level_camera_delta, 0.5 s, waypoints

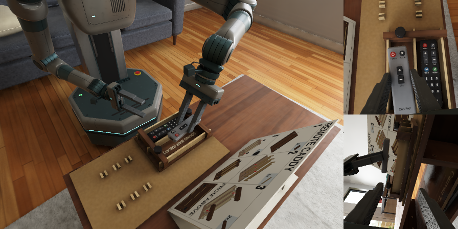R -111 563 559, 87 1 -50, -1 100 0, 69. L 62 480 403, -28 91 -29, -71 0 71, 40. Camera 1014, 3 73 68, 100 -3 0

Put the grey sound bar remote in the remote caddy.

R500500500 L489505490499513500490
